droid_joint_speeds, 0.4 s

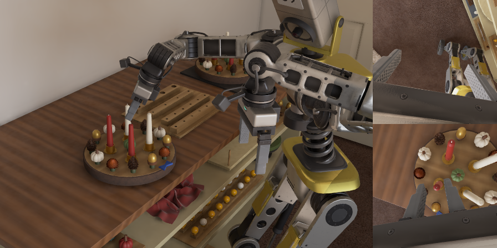R joints 78 33 -71 104 -122 99 77, 516 -140 209, 41 -10 -90, -25 -97 -1, 32. L joints 7 115 19 119 125 -99 35, 296 341 356, 0 0 -100, 0 -100 0, 110. Torso joints 421. Base. Camera 608 1184 914, -17 -86 -49, -98 18 3

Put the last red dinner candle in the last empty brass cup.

[0.48, 0.29, -0.22, 0.57, 0.53, 0.09, 0.41, 0.71, 0.00, -0.02, -0.02, 0.03, -0.03, 0.02, 0.01, 0.00, 0.013, 0.000, 0.000, 0.000]
